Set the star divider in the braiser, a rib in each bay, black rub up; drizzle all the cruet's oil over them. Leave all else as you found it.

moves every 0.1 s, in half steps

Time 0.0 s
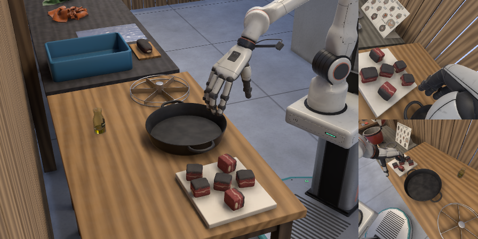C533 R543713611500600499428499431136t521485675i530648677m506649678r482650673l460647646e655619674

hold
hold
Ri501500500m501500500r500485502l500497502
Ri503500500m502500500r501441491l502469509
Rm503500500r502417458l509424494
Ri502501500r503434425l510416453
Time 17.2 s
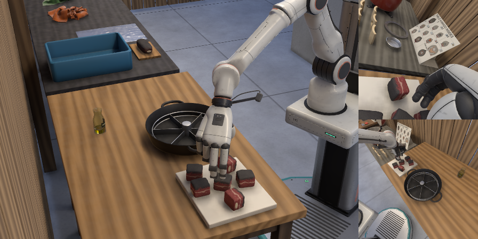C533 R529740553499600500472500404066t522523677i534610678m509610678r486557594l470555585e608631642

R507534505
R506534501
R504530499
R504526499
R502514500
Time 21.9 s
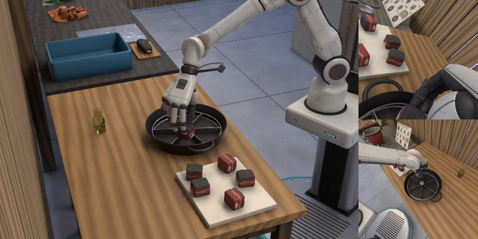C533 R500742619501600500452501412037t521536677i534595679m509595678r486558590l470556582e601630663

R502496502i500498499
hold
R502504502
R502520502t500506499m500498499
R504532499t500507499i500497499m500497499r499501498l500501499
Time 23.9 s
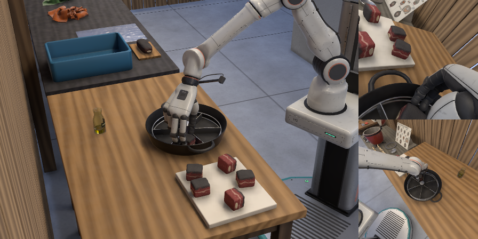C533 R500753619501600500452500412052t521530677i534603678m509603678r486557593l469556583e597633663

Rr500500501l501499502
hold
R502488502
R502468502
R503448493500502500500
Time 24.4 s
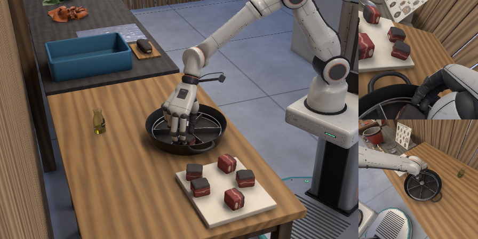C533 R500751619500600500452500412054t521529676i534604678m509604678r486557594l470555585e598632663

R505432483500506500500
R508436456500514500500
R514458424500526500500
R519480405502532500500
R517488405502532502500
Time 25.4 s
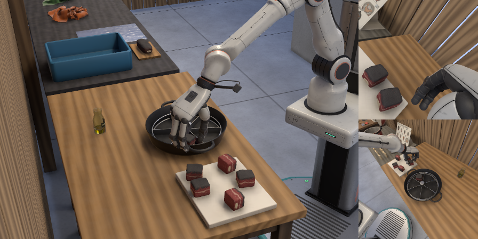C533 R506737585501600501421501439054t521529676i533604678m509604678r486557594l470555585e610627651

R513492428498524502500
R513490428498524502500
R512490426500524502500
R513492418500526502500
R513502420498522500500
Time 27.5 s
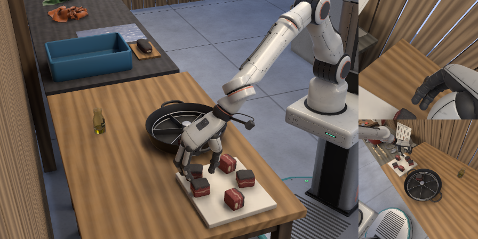C533 R512740547500600500405500467055t521529676i534604678m509604678r486557594l470555585e607636631

R503532504
R502534502
R502532500
R500526498
R500514500
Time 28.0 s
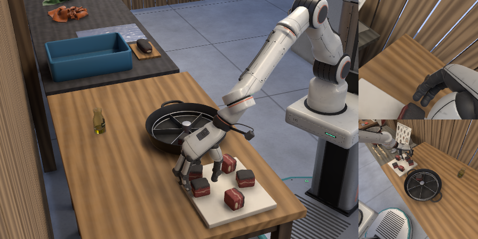C533 R512749547500600500405500467073t521519677i534614678m509614678r486557594l470555585e605639629

hold
hold
hold
Rt501509500i500494500m500494500
R500500502t501515500i500489500m500488500
Ri500488500m500487500
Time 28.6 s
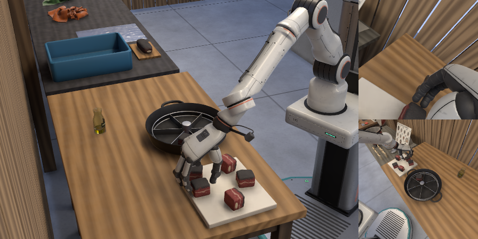C533 R512750547500600500405500467059t522528677i534607678m509607678r486557594l470555585e605639628

Rt500502499i500498499m500498499l500500499
Rt500506498i500497499m500497498r500500497l500501498
Rt500511498i500495499m500495498r500500496l501501496
Rr500500496
R500494502r500500496l501501496
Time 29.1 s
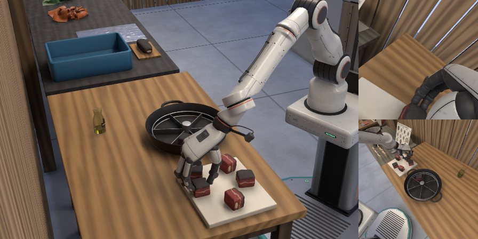C533 R512750547500600500405500467045t522535676i534601678m509601677r486557590l470556581e605639628

R502478502r500500496l501501496
R501458504i499496500r500501496
R498436509r500501496l500501497
R494426522500502500500t500507499m500496500r500501496l500501497
R483444552500506500500i500496499r500501496l500501497
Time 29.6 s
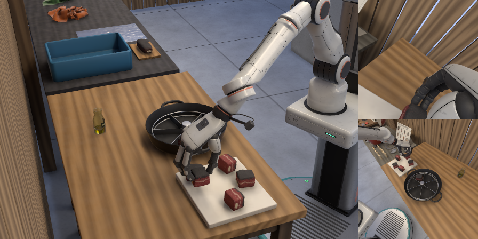C533 R511739549499600500405500468044t521536676i533601678m509601677r486558584l470558576e608635632

R473470584500510498500r499501497l500501497
R466490600500510498500t501508499i500495499m500496499r499501497
R464496600500510500500r499502498
R466498602502512500500m500496499
R468498602502512500500t500507499r500502499
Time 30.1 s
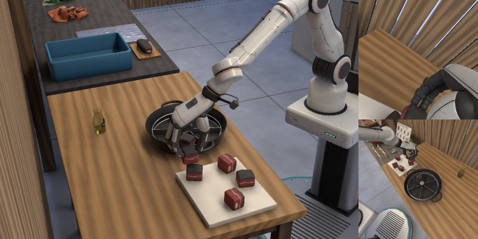C533 R504735571500600500403500476042t521536677i534600678m509600678r486559580l469559573e609630643

R466496602500510500500t500506499i499497500r500501500
R466498602500510500500t500505499r500500501l501500501
R466498602502510500500t500504499m500497500r500499503l501499502
R466498602502512500500t500503499i500497499r500499504l501498504
R466496602502512502500m500498499r500499505l501498504
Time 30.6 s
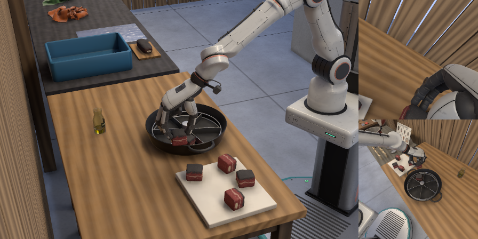C533 R493735601501600499401501487045t521534677i534600678m509600678r486559583l469558575e609628652

R468496600502510502500t501504499m500498499r500499504l501499504
R468498600502510500500t501505499r500499503
R467500596500510500500t501509499i499496500m500496499r500500501
R471510585500510502500t501511498i499495499r500501497l500501497
R480520565502508502500t501511498m500495499r500501496
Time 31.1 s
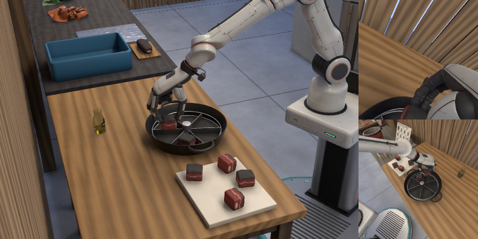C533 R484736627500600499400500496043t521535677i533599678m509600678r486559586l470557578e606628659

R491530536t500508498i500496499m500496499r500501496l500501497
R498532511t500506499i500497500m500497499r499501497l500501498
R504522499t500505499i500498500r499501499
Rt500505500m500498500r500500501l501500501
Rt500504499r500499502l501499502
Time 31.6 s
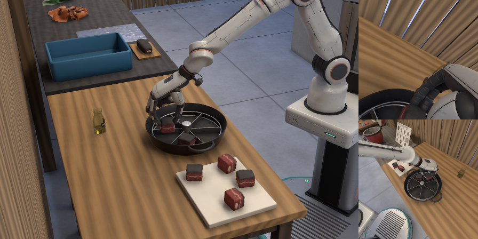C533 R483743632500600500400500498044t521535677i534600678m509600678r486560582l469559575e603629659

Rt501504499i500498499m500498499r500499503l501499503
Rr500499503l501499503
Rr500499504l501499503
Rt500508499i499496500m500497499
R502496500t501511498i499495499m499495499r500501498l500500499
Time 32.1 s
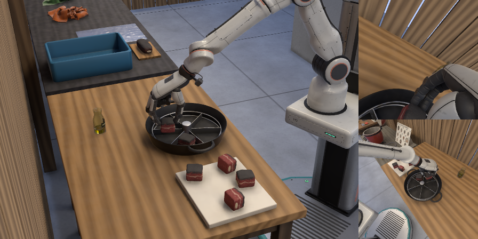C533 R483742632500600500400500498045t521534677i534600678m509600678r486558588l470557580e603629659

Rt501511498i499494499r500501496l501501497
Ri499495499r500501496l501501497
Rt500507499i500497500m500497499r500501496l501501497
Rt500506499l500501498
Rt500505499m500498499r499500500
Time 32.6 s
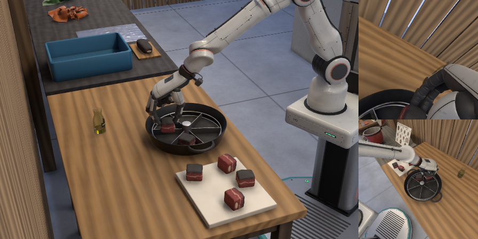C533 R483742631500600500400500498042t521535677i534599678m509599678r486559583l470558575e603629659

Rt500504499i500498499r499500502l500499502
Rm500498500r500499504l501499503
Rt500504500m500498500r500499504l501499504
R502510500t501506499i499497500m500497499
R502524500t501508499i499496500m500496499r500501500l501500500
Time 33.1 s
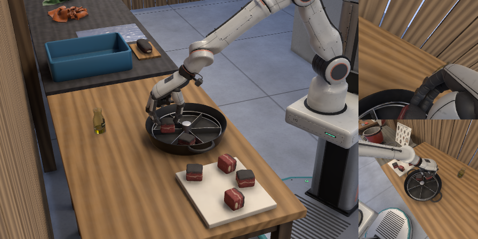C533 R482743631500600500400500498045t521533677i534600678m509600678r486558587l470557579e603629659

R502534502r500501498l500500498
R502534502t500506499i500497499m500497499
R502532502t500505499m500498499
R502528500t500504499i500498499r500499501l501500501
R502518500r500499502l501500502
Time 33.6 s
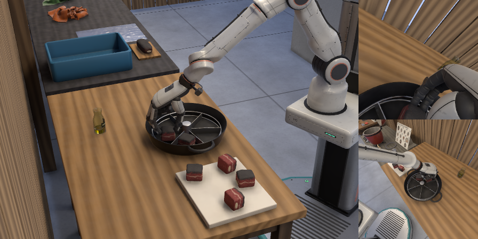C533 R482752631500600500400500498044t521534677i534599678m509600678r486559585l469557577e599632658

Rt501506499r500499503
R502496502t501509499i499496500m500496499r500500501
Rt501510499r500501497l500501498
Rl501501497
Rt500506499m500497499r500501496l501501497
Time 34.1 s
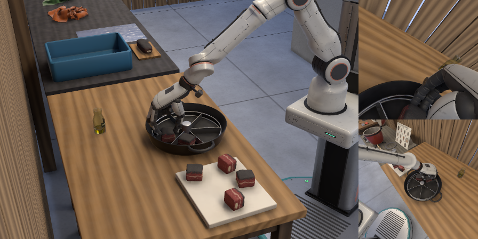C533 R483754631500600500400500498043t521535677i534599678m509599678r486559586l469558578e598632658

Rt500505499i500497499r499501498l500500499
Rt500502499i500499499m500500499r500500502l501499501
Rt500496500i500504500m500504500r500501505l500499502
Rt500492499i500507500m500507500r500499506l501497505
Rt500493499i500506500r499500505l501497505
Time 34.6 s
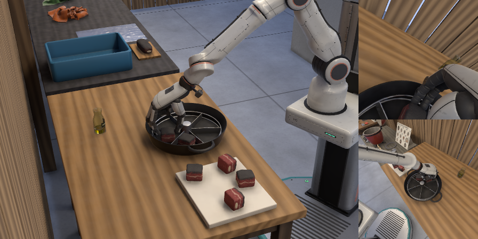C533 R482754631500600500400500498054t521529677i534604678m509605678r486559588l470556579e598632658

Rt500495500i500504500m500504500l501498504
Rt500498500i500501500m500501500r500500503l500500502
Rr500499502l500501502
R502496502t500501500
R502482500r500499501
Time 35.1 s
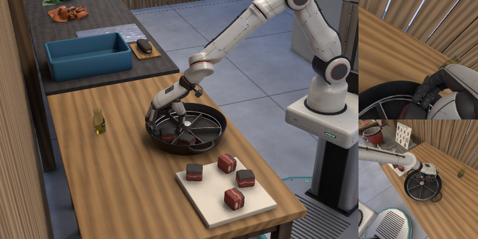C533 R483753631500600500400500498061t521525676i534607678m509608678r486558593l469555584e599632658

R504462497
R506440491
R510432480
R521444449500502500500
R534468420500506498500
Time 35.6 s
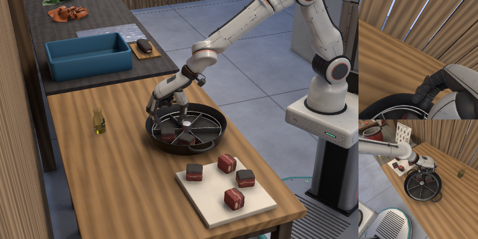C533 R486739623500600500400500500061t521526677i534607678m509608678r486557593l470555584e605628658

R539484405502506500500
R539488405502506500500
R539488405500506500500
R539488405498506500500
R539490405498506498500
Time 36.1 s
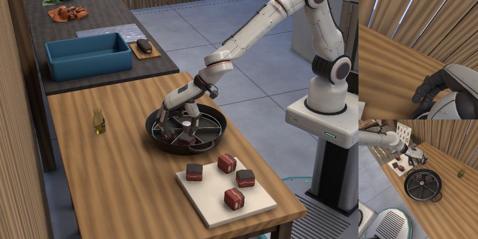C533 R496736597499600500400499506061t521526677i534607678m509608678r486557593l470555584e609628649

R539490405500506498500
R537490407500504500500
R538494409500504500500
R535508418
R528520434
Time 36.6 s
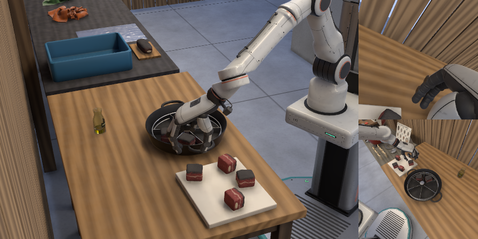C533 R505735575500600501401500510061t521526677i534607678m509608678r486557593l470555584e610631639

R520522454
R514516467498500500500
R509508482
hold
hold
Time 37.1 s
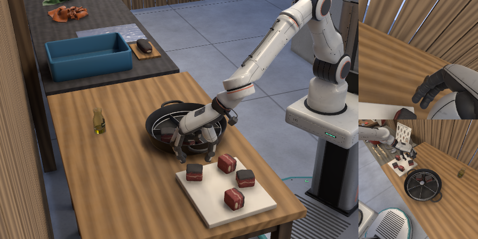C533 R508739566500600500401500510061t521526677i534607678m509608678r486557593l470555584e609634634

hold
hold
hold
R499498504
hold
hold
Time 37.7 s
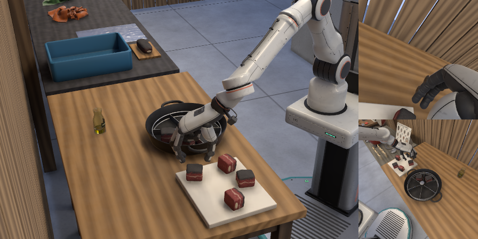C533 R508739567500600500401500510061t521526677i534607678m509608678r486557593l470555584e609634635

hold
R502512502500498500500t500494500i500505500m500505500
R503526504500496500500i500506500m500506500
R501536504
R498534500
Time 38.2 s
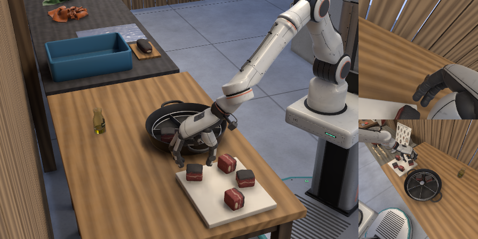C533 R508745567500600500400500509072t521520677i534613678m509613678r486557593l470555584e607635634

R500530500
R500524500
R500514500
hold
hold
R502498502
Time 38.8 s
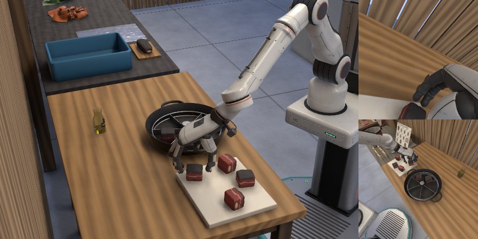C533 R507750566500600500400500509072t521520677i534613678m509613678r486557593l470555584e606637632

Rt501504500i500497500m500497500
Rt501510500i500491500m500491500
R500500502t500513500i500488500m500488500
Rt500505500i500493500m500493500
Rt500503499m500498499r500500499
Rt500507499i499497499m500496499r500500496l501501497
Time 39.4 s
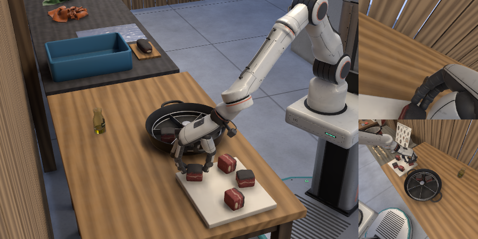C533 R507750566500600500400500509052t521530676i534603678m509603678r486557593l470555584e606637632

Rt501509499i499496499l501501496
Rr500500496l501501496
R500494502t500507499i500496500m500496499r500500496l501501496
R502480502r500501496
R500460502i500495499m500496499r500501496l500501497
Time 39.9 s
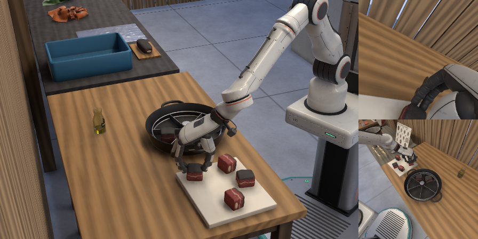C533 R508749566500600500400500509045t521535676i533600678m509601677r486558586l470557578e606636632

R500436508500502500500t501507499m500495499r500501496l500501497
R496426521500506500500r500501496l500501497
R486444554500516500500r500501496l500501497
R477470584500526498500i500496500
R474490601500532498500r499502498l500501498
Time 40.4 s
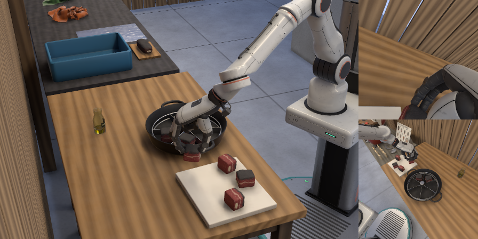C533 R505735577500600500402500520043t522535676i534599678m509599677r486559581l469559573e609632639

R473494603500532500500t500508499
R473498603502532500500m500496499
R473498603502532500500
R473498605502534502500t500507499
R473498605502534502500t500505499m500497500l501500501
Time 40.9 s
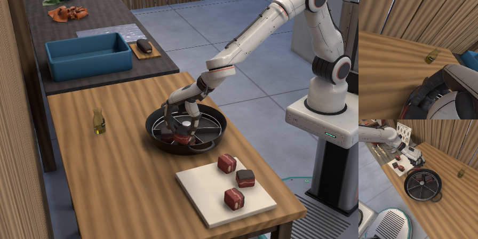C533 R497735605500600499413500549042t521535677i534598678m509599677r485561580l469559572e608630646

R473500603502532500500t500504499i499497500r500500502l501499502
R471500603502532500500t500503500r500499503l501498503
R473498603502532500500i500498500m499498500r500498504l501498504
R475498603502532502500t500504499r500498505l501499504
R473498603502532502500r500499505l501499504
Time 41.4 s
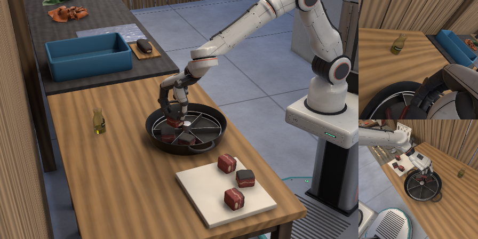C533 R489735632500600499431501572045t521533677i534598679m509600679r486559585l469557577e603631651

R472500601502532500500m500497499r500499504l501499504
R479510583502526500500r500499503
R484522566502520502500t500504500r500500502l500500502
R493532536502512502500r500500502l500500502
R498534513
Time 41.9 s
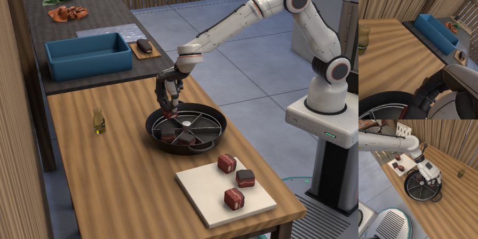C533 R484739652500600499448501586046t521532677i534598679m509599678r486558590l469556581e596634655

R502520500
R504506497r500500501
Rl501500501
hold
hold
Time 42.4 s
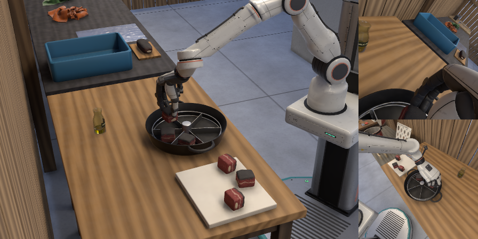C533 R484742652500600500449500586046t521532677i534598679m509599678r486558592l470556583e595635654

hold
hold
Rr500500501
hold
R504496499
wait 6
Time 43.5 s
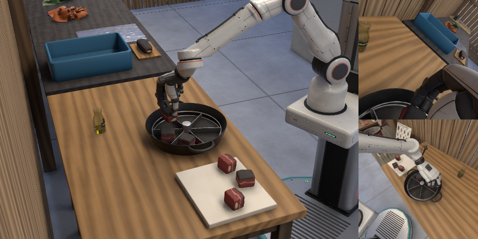C533 R484742652500600500449500586046t521532677i534598679m509599678r486558592l470556583e595635654

R502512502
R502526502
R502536502
R500536500
R502534500
